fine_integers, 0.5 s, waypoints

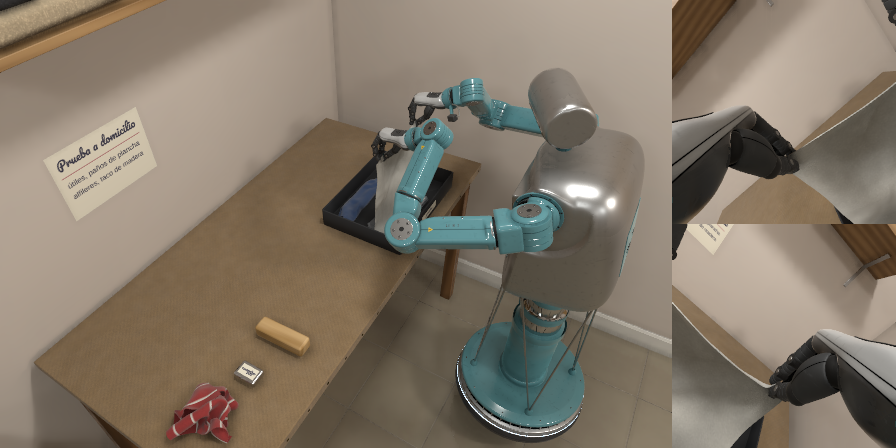R 555 -103 1136, 40 0 -92, 92 0 40, 0, tips 15 37 125, 22 49 125, 4 49 126. L 557 105 1128, 40 -1 -91, -91 0 -40, 0, tips 16 -39 125, 22 -52 126, 4 -50 126. Base. Camera -46 1203 2006, 43 -60 -68, -84 -54 -6
55499,-10327,113559,19988,19926,4116,0,1494,3687,12539,2222,4913,12533,431,4864,12568,55714,10540,112761,-19902,19983,-4247,0,1569,-3906,12547,2185,-5245,12630,421,-5021,12589,0,0,0

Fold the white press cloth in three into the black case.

51310,-10305,118111,18551,18473,6200,0,1629,5429,11974,1983,4002,12178,470,4294,12267,50915,10566,117019,-18450,18571,-6172,0,1656,-5705,11901,2004,-3963,12135,461,-4453,12303,-2,16,0
